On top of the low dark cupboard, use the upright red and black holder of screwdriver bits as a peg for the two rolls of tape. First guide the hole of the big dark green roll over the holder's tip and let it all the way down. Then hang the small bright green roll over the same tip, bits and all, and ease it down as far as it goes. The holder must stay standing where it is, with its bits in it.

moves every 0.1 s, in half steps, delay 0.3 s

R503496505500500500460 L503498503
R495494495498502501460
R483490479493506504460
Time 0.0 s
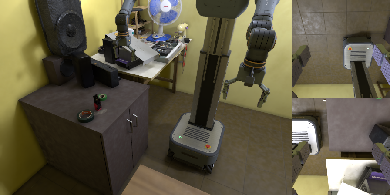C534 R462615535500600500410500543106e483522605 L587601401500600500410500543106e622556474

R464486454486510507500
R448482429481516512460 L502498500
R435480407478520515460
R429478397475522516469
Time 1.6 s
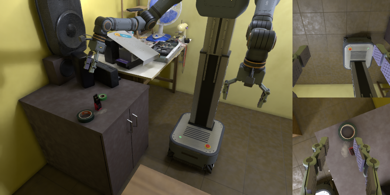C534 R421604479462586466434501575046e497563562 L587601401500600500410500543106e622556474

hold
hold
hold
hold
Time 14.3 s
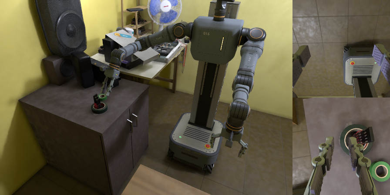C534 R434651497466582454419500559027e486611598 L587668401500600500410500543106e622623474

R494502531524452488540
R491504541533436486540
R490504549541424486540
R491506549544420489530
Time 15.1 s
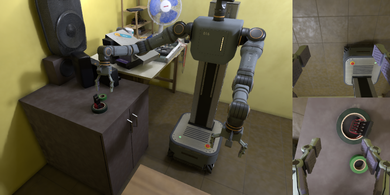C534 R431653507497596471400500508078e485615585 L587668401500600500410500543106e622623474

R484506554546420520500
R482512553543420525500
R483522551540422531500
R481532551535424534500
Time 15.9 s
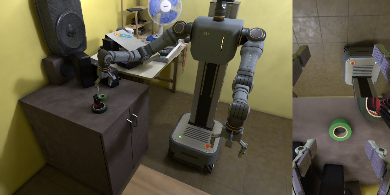C534 R425659524478596517438499421086e488621574 L587668401500600500410500543106e622623474

R501530504501494504500
hold
hold
hold
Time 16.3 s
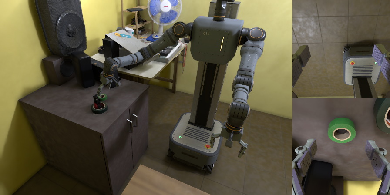C534 R423670527466592518455501411086e492626582 L587668401500600500410500543106e622623474

hold
R495512503
R491526504498502500500
R486538507
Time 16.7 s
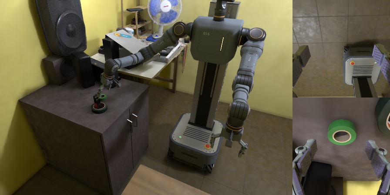C534 R423671528465592517456500410086e492626583 L587668401500600500410500543106e622623474

R486538507
R488530505500500500500
R493520504
R497510503
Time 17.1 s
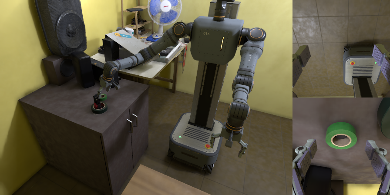C534 R421676528465592517455500411086e493627582 L587668401500600500410500543106e622623474

hold
hold
hold
hold
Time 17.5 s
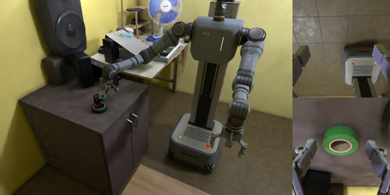C534 R419680529466592517455500411086e493628580 L587668401500600500410500543106e622623474

hold
R502496500
hold
R502496499
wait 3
R501496502500500500460
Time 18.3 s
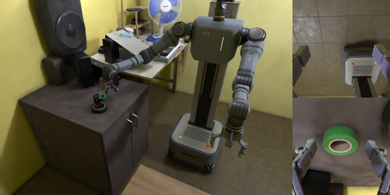C534 R419680529465592517455500411086e493628580 L587668401500600500410500543106e622623474

R501496502500500500460
R501496502500500500460
R502498500500500500460
R504498501500500500460
R504498501500500500460
R504498501500500500490
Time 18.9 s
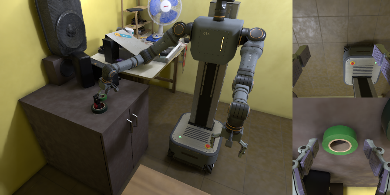C534 R419680529466592517455500411075e493628579 L587668401500600500410500543106e622623474

R501498502500500500490
R501498502500500500490
hold
hold
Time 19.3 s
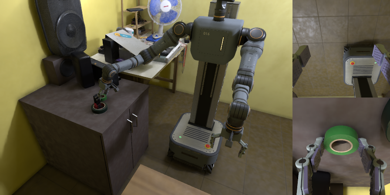C534 R419680529466592518455500411060e494628579 L587668401500600500410500543106e622623474

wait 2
R502476500
R502450500
R502410499
R504386493
R500378475
R497386456500500500500
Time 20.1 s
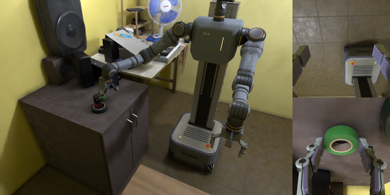C534 R419677528466592517455500411060e493627580 L587668401500600500410500543106e622623474

R496414427
R496442404
R495470391
R497486392
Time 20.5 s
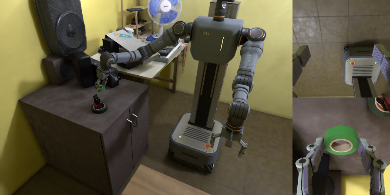C534 R419657525466592517455500411060e489622576 L587668401500600500410500543106e622623474

R499500415
R500508442
R501510471
hold
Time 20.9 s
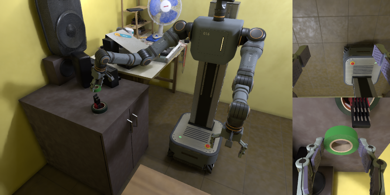C534 R417650507467593518455501411060e492620553 L587668401500600500410500543106e622623474

L501498502
hold
hold
R506498501495500503500
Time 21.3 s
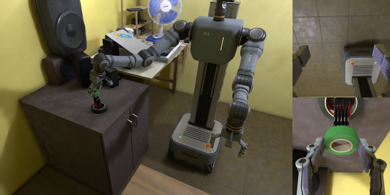C534 R417652500466592517455500411060e494617546 L587668401500600500410500543106e622623474

R512498503488500505500
R511500507483500508500
R508500510482500508500
R504502509486500507500
R503502505491500504500
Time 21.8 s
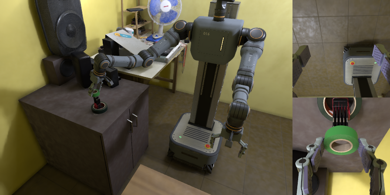C534 R418652499464592515455497411060e494619548 L587669401500600500410500543106e622623474

R502502500
R502502500
R500500498
R500498498
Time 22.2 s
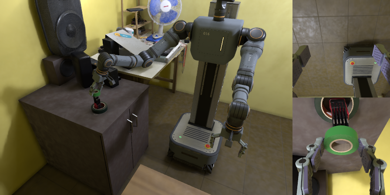C534 R418653501460592506456487411060e493623556 L587668401500600500410500543106e622623474

R501496496
R501496496
R499498496505500497500
R499498496512500495500
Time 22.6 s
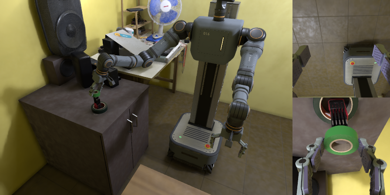C534 R418653500460592506456487411060e493623555 L587668401500600500410500543106e622623474

R501500496518500492500
R503500497520500493500
R504498499514500493500
R508496502
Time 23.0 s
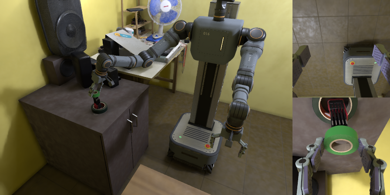C534 R417653500462592509456490411060e493621552 L587668401500600500410500543106e622623474

hold
R508496502
R506498501
R506500501
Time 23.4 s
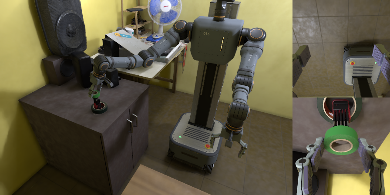C534 R418654499466592517455500411060e494618545 L587669401500600500410500543106e622623474

R504504501
R504506501
hold
hold
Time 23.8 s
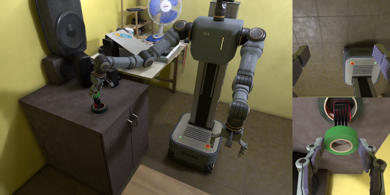C534 R418654499466592517455500411060e494618546 L587668401500600500410500543106e622623474

hold
hold
R501500502
R501504504
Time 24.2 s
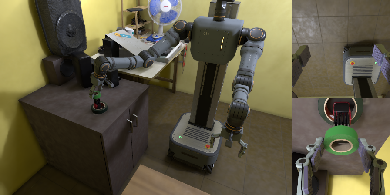C534 R418655499466592517455500411060e495619546 L587668401500600500410500543106e622623474

R501508504499500498500
R501508504498500493500
R501508504495500488500
R499506504492500483500
R499504504490500481500
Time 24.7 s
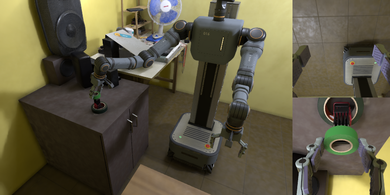C534 R418656499466593517455500411060e494619546 L587668401500600500410500543106e622623474

R499502504490500481500
R501500502493498488500
hold
hold
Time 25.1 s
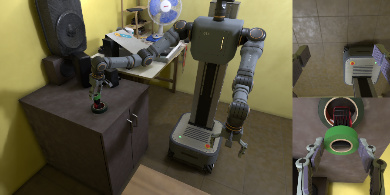C534 R417658500475596513455501411060e492615546 L587668401500600500410500543106e622623474

hold
R504498501500500500526
hold
hold
hold
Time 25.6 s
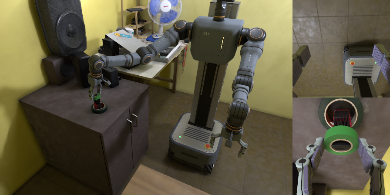C534 R417658500480597510456501410060e491613545 L587668401500600500410500543106e622623474

hold
hold
R504486501
R509466498
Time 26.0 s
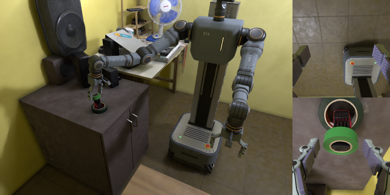C534 R417659500480598510456501410083e491613545 L587668401500600500410500543106e622623474

R514438495
R520416495
R520414495
R518428494
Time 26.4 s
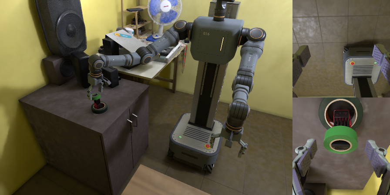C534 R417657499480598510456501410086e491612545 L587668401500600500410500543106e622623474

R513452497
R509474498
hold
hold
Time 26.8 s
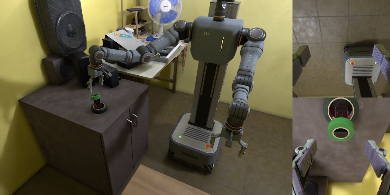C534 R420643498480597510456500410086e491610544 L587668401500600500410500543106e622623474

hold
hold
hold
hold
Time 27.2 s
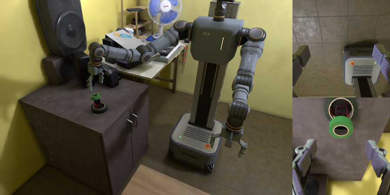C534 R421640498480598510456501410086e490609544 L587668401500600500410500543106e622623474

hold
hold
hold
hold
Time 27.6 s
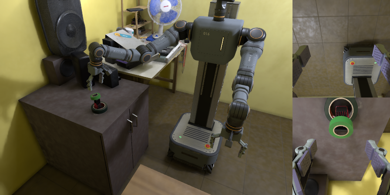C534 R421640498480598510456501410086e490609544 L587668401500600500410500543106e622623474

hold
hold
hold
hold
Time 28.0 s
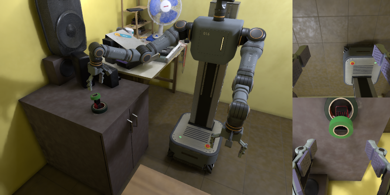C534 R421640498480598510456501410086e490609544 L587668401500600500410500543106e622623474

done
